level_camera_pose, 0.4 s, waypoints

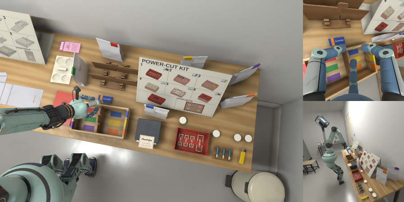R -258 1047 218, 52 77 37, 67 -10 -74, 40, tips 0 -28 147, 24 14 146, -24 14 147. Base. Camera 1222, 0 98 21, 100 0 0
R435762304552577537567490426040t500500500i500500500m500500500 B500500500

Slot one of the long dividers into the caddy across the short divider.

R436763326563575519528501404039
